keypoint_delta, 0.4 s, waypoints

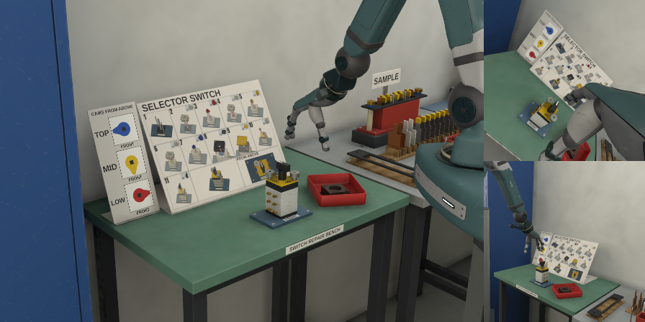R 157 527 1527, 1 100 -1, -64 1 77, 96, tips 15 -12 123, 24 105 125, 6 107 125. Base. Camera 757, 0 36 93, 100 0 0

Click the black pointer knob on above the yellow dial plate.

R517487479501500499501502499t500500500i500501500m500500500 B500500500
